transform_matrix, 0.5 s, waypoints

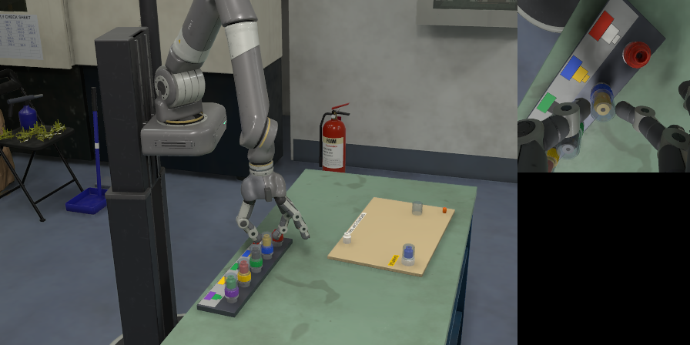R 340 -299 903, 4 3 -100, 94 35 5, 28, tips 0 -27 175, 30 95 176, 0 24 177, -30 94 176. Base. Camera 561 -1900 1718, -14 92 -37, 99 13 -3
matrix: -0.351 0.936 0.042 0.340 0.936 0.350 0.031 -0.299 0.014 0.050 -0.999 0.903; gripper: 0.028; thumb: 0.000 -0.027 0.175; index: 0.030 0.095 0.176; middle: 0.000 0.024 0.177; ring: -0.030 0.094 0.176
base: 0.000 0.000 0.000

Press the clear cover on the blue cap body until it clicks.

matrix: -0.350 0.936 0.035 0.340 0.937 0.350 0.016 -0.298 0.003 0.039 -0.999 0.924; gripper: 0.030; thumb: 0.000 -0.027 0.176; index: 0.030 0.125 0.156; middle: 0.000 0.023 0.179; ring: -0.030 0.124 0.157
